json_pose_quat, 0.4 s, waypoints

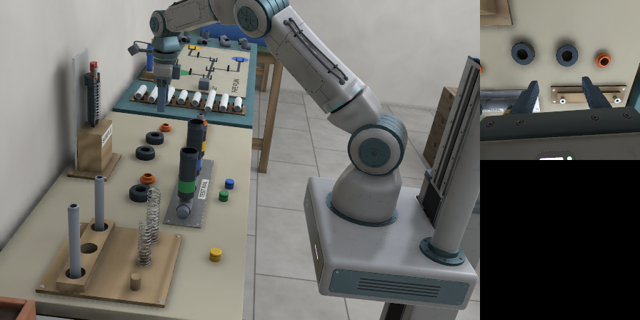R 577 -361 951, -1 1 -100, 4 -100 -1, 68. Camera 390 1003 1469, -3 -90 -44, -99 -2 12
{"arm": {"position": [0.577, -0.361, 0.951], "rotation": [0.005, -1.000, -0.022, 0.005], "gripper": 0.068}}

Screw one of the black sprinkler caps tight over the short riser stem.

{"arm": {"position": [0.595, -0.381, 0.869], "rotation": [0.003, -0.995, -0.103, -0.001]}}
